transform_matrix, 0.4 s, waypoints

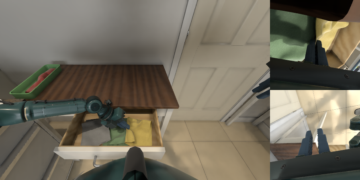R 368 -414 1039, 26 0 -97, -97 1 -26, 13. L 391 43 777, -5 -61 -79, -1 -79 61, 3. Base. Head 0 42. Camera 113 0 1279, 74 0 -67, 0 -100 0
right matrix: -0.005 -0.967 0.256 0.368 -1.000 0.006 0.004 -0.414 -0.005 -0.256 -0.967 1.039; gripper: 0.013
left matrix: 0.999 -0.010 -0.053 0.391 -0.040 -0.790 -0.612 0.043 -0.036 0.613 -0.789 0.777; gripper: 0.003
base: 0.000 0.000 0.000
head: 0.000 0.732

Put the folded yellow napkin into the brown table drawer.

left matrix: 0.999 -0.008 -0.045 0.390 -0.034 -0.788 -0.615 0.046 -0.031 0.616 -0.787 0.773
